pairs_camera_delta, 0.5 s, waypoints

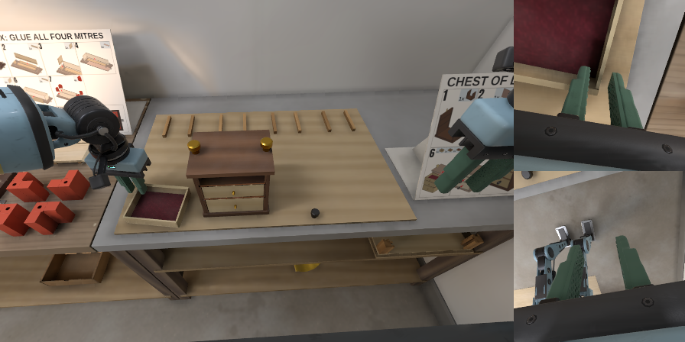R 284 16 326, -1 64 77, 100 -3 4, 36. L -300 42 586, -1 64 76, -100 -8 6, 22. Base. Head -3 50. Camera 519, 0 -64 -77

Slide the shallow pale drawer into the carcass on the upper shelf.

R: position x=+0 y=+0 z=-1 | L: position x=+0 y=+10 z=+12 rotation rx=+0.1 ry=-0.4 rz=-0.4 | base forward=+1 left=+0 turn_left=+0.0 | head pan=-1.0 tilt=-0.1
